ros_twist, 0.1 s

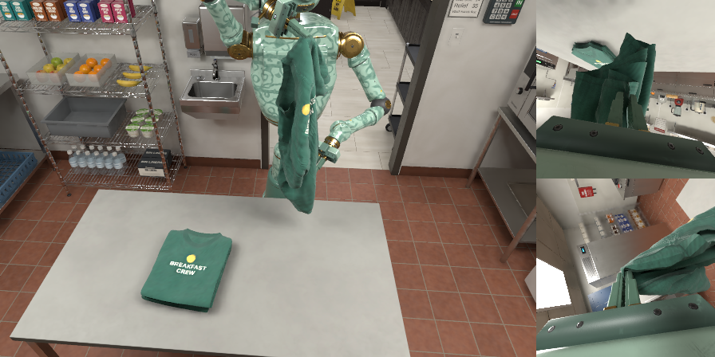R 505 0 867, 62 70 -36, -24 -27 -93, 2. L 449 74 289, 67 -57 -48, 65 76 0, 10. Base. Camera 1648 -96 1297, -75 -1 -66, -1 100 0

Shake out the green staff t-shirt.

right_twist: {linear: {x: 0.000, y: 0.000, z: 0.000}, angular: {x: 0.00, y: 0.00, z: 0.00}}
right_gripper: {position: 0.000}
left_twist: {linear: {x: 0.000, y: 0.000, z: 0.000}, angular: {x: 0.00, y: 0.03, z: 0.00}}
left_gripper: {position: 0.005}
cmd_vel: {linear: {x: 0.000, y: 0.000}, angular: {z: 0.00}}
